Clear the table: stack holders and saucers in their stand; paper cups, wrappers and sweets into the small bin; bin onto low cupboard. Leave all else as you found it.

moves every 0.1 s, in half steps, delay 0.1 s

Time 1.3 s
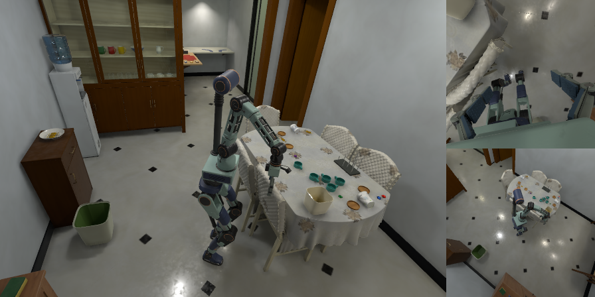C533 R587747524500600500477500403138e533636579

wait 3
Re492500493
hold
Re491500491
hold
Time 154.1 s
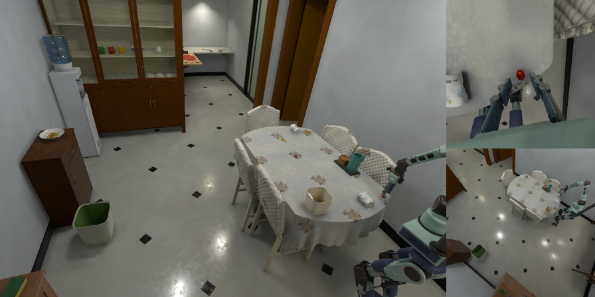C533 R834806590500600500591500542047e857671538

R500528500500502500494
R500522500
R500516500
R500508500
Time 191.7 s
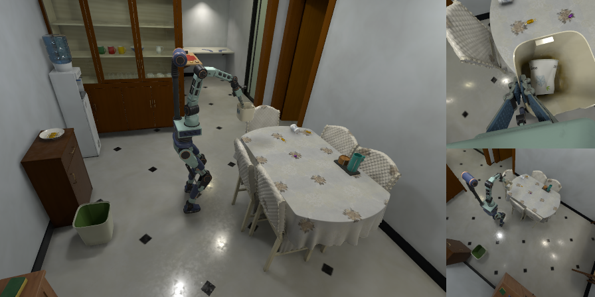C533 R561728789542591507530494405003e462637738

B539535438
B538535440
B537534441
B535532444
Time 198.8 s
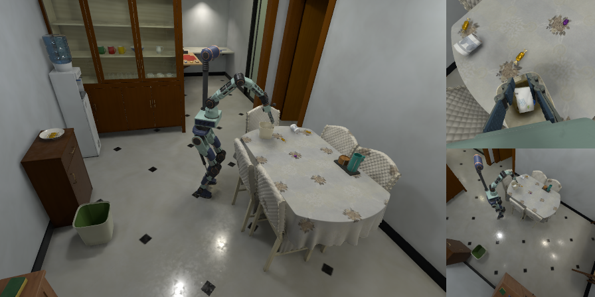C533 R642770795547587484475495403033e544660773

R555532391497522488500e527534481
R555532391497522488503
R554530393497522488500
R556530388497524488500
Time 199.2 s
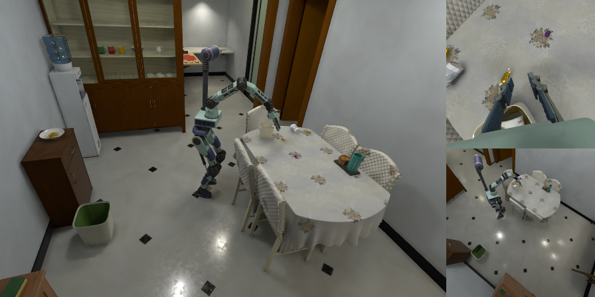C533 R654776772549583475459497409041e549667769

R555532391497524488500
R554532393495522489505e535560481
R554530393493522490500e535568481
R555532391495524489500
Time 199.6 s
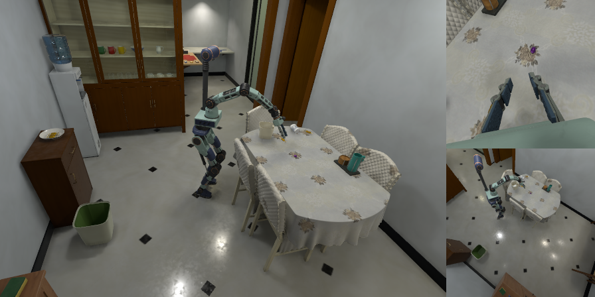C533 R666783748550579464444498417046e557679765

R555532391495522489500
R554532393493522490504
R549534402491520491500
R545538415494518492500
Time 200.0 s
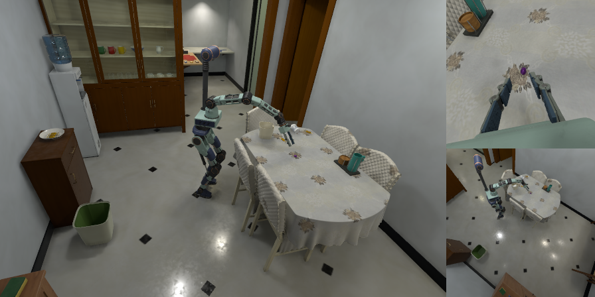C533 R678790725548574453430499428050e564697761

R531538439495512494500
R518534463496508495500
R511524486
R505518496
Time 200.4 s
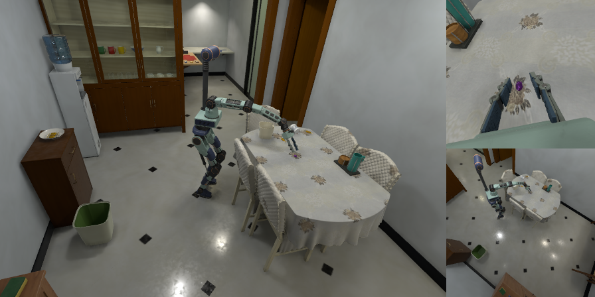C533 R684797714546572448425500434050e569718763

R502512499
R502506499499500498500
hold
hold
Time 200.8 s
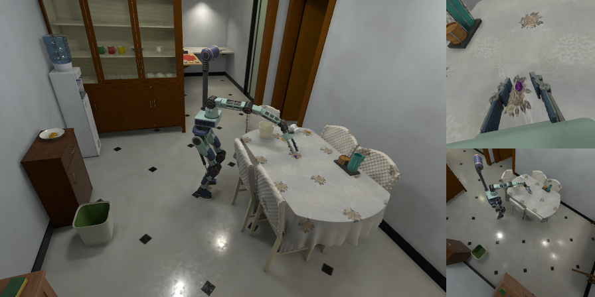C533 R684799713546571447425500434050e570721763

R510512507490502493500
R517526514483502488500
R517538518486500489500
R511540510490500493496
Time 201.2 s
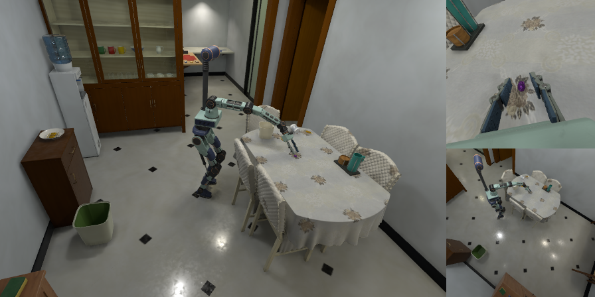C533 R687803715550564442424500435050e571724767

R506538504
R502532504499500498492
R500522500499500498500
R500516500
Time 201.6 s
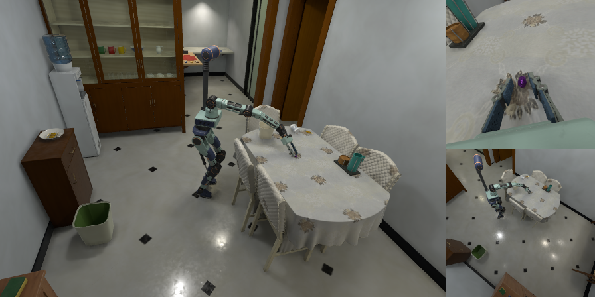C533 R687810716551562440424500435041e572733771

R500510500
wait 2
R500504500
R500502500500500500490
R500502500500500500490
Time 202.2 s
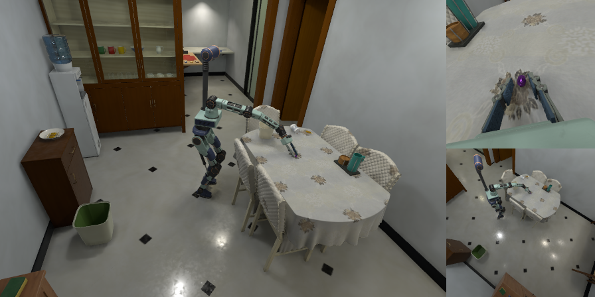C533 R687811716551561440424500435041e572735772

R500502500500500500490
R500502500503500501490
hold
R503502501500500500500
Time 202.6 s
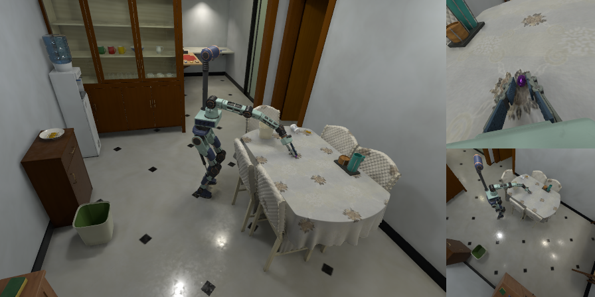C533 R687811716551561440424500435024e572735771

hold
hold
hold
hold
R500502500500500500504
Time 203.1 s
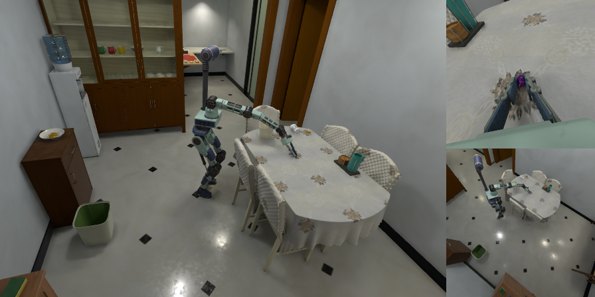C533 R688811716551561439424500435022e572736772

hold
R497502499500500500495
hold
hold
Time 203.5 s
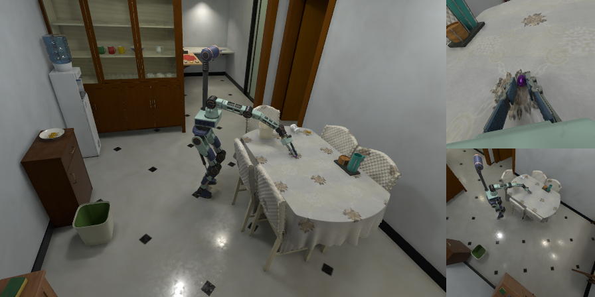C533 R688811716551561439424500435026e572736772

hold
hold
hold
R498476505503500501500
R493450514503502503500e499428487
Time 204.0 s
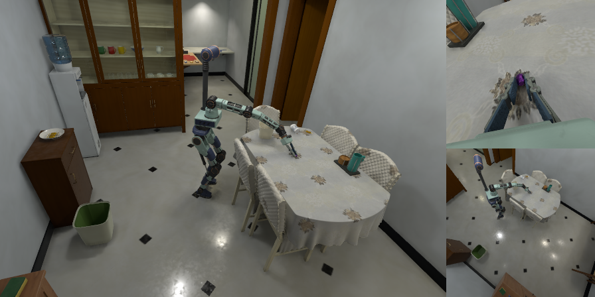C533 R687811716551561440424500435021e572735772

R479428532508504507500e495398485
R461432553515506513500
R446438574520510515500
R437448587524512520500
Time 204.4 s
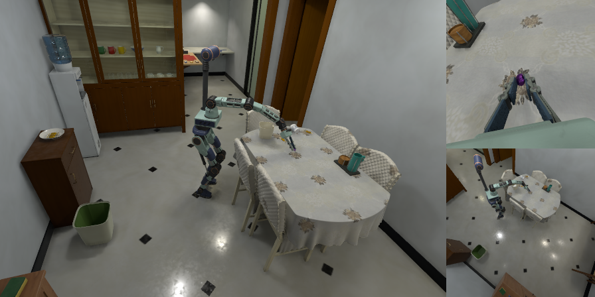C533 R681797725545568443422500438021e571715769

R433454593527512520500
R431456594529514520500
R429456595529514520500e472438493
R430456596529512520500e477448493
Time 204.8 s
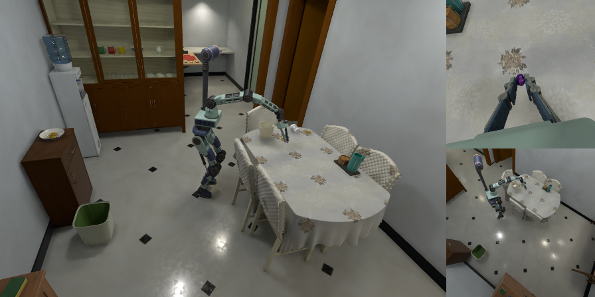C533 R666787745531583454416501445021e566695769

R429458595529512520500e475452494
R430456596530514517500e476456496
R432456596530514517500e475460494
R430456596530512517500
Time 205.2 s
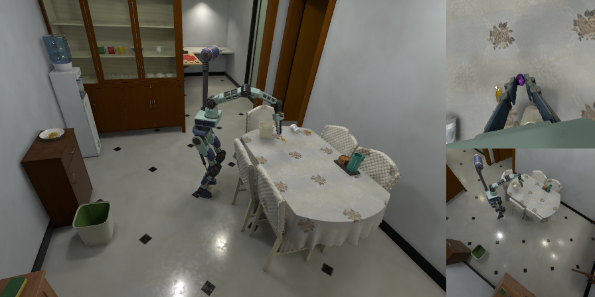C533 R651778765517594470412501453021e560683768

R430456596532512516500
R432458596532514516500
R439468588528512513500
R450484572525510511500e484488485
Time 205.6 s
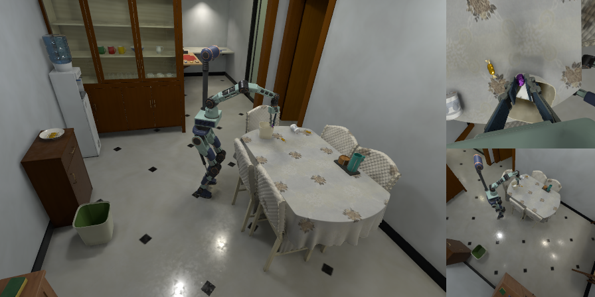C533 R636769785505599490408501461021e554673767

R467504548517506508500
R484516523510504507500
R494516511506502504500
R499510503
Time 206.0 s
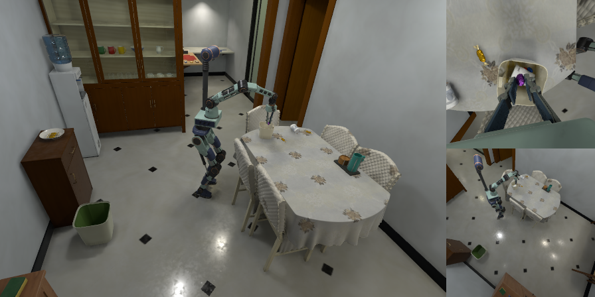C533 R629770794500600500406500465021e552672765

hold
hold
hold
R498518501
R498540501
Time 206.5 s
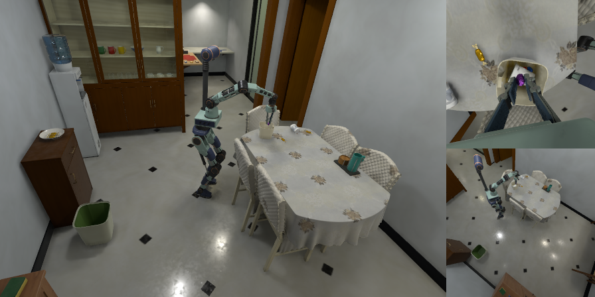C533 R629771794500600501406500465021e552673764

R498558501
R498564501499500498500
R498558501
R498544501500500500519e514522496
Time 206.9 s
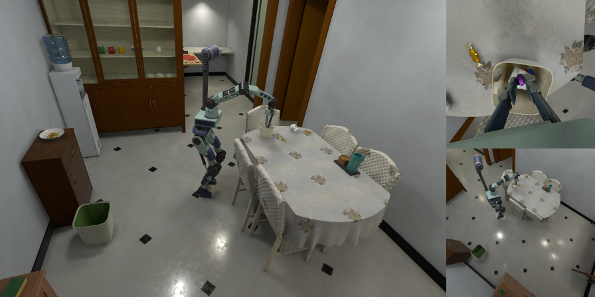C533 R629782794500600500406500465021e555676764

R500522500e506514495
R500508500e502504499
R500500500499500498500e500498500
hold
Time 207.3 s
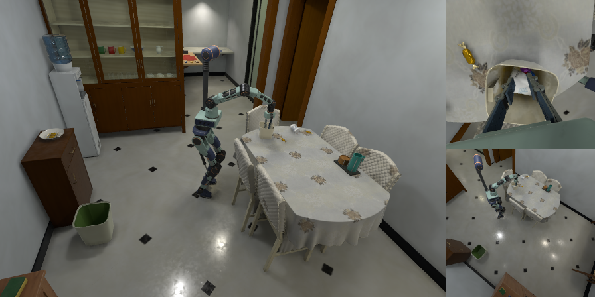C533 R629788794500600500406500465038e556679764

hold
hold
hold
R500464500
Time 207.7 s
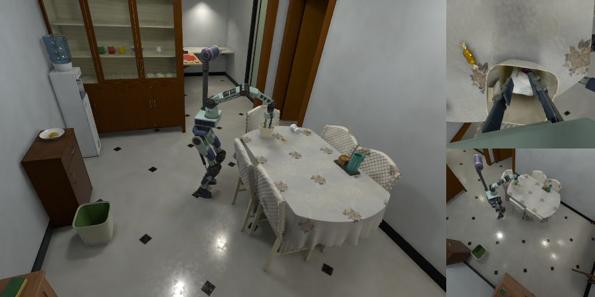C533 R629788794500600500406500465040e556679764

R497428497498498501510
R489400490497488499500
R478388481494476496529e449442495
R463390468489464494500e433434489
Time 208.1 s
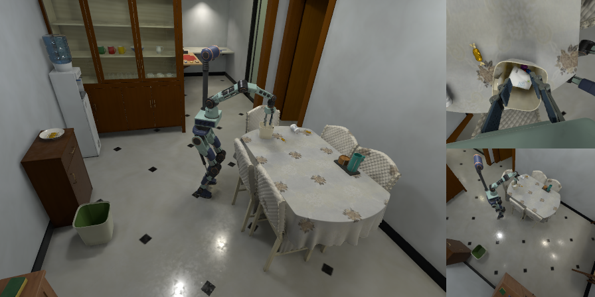C533 R627771793501600498409501459053e552672764

R450394459485452492534e416426490
R442400452484444490500e399422492
R441404448483440488539e386426496
R441406448484438485500e371428502
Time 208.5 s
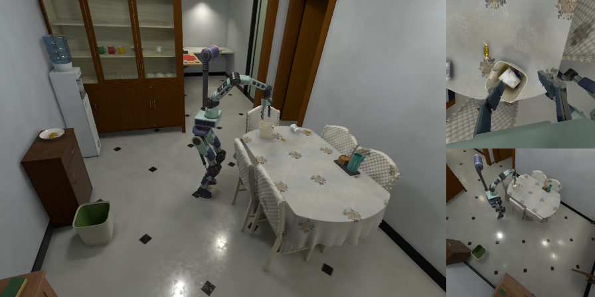C533 R616749784512599490430501429095e533656762

R442408450488440484529e364430530
R449422457491450486500e378442556
R458436467493458490515e401454581
R469452475494466492500e429468584
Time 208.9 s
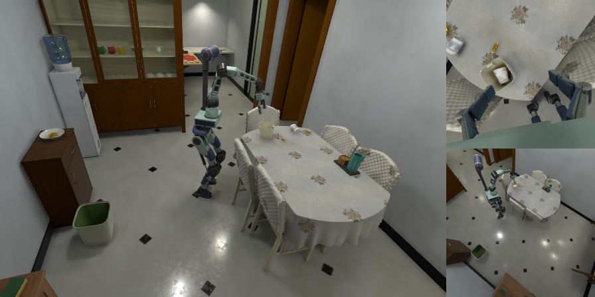C533 R605730774528595490465500406133e504641768

R478464481497476493500e454482568
R488480488498488496500e478492543
R495490494500494500500e493496523
R497496499e500498509
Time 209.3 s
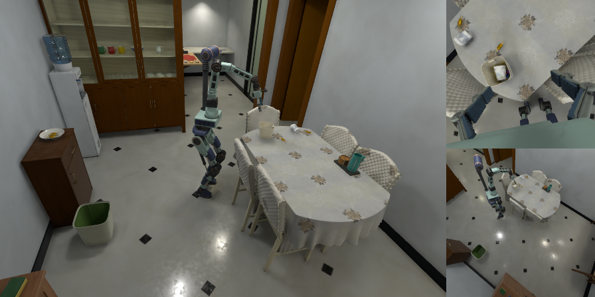C533 R601724770534594493480500402137e493636783

Re499500503
hold
hold
hold
B499502503
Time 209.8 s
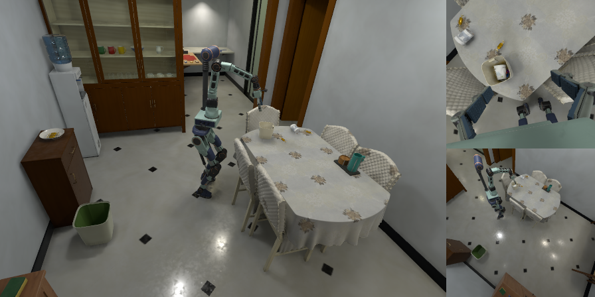C533 R600724770533594493480500402137e492636784

B495506511
B490512523
B484518535
B480523544
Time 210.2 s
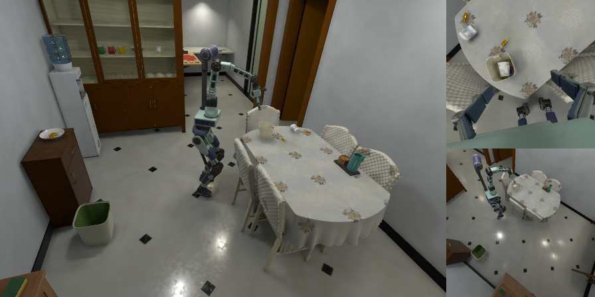C533 R599724779534594495485500401137e491636787

B476527553
B472530560
B470532564
B469533566
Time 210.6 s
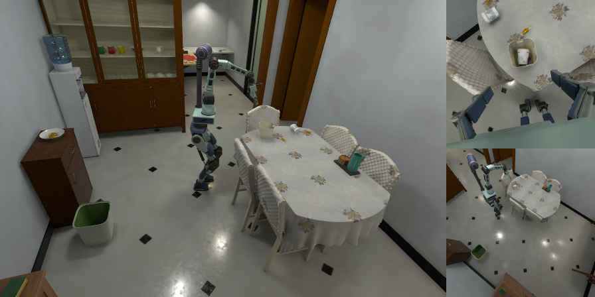C533 R591724814534594500501500400137e484636802

B469533567
B470532565
B471531562
B474528556
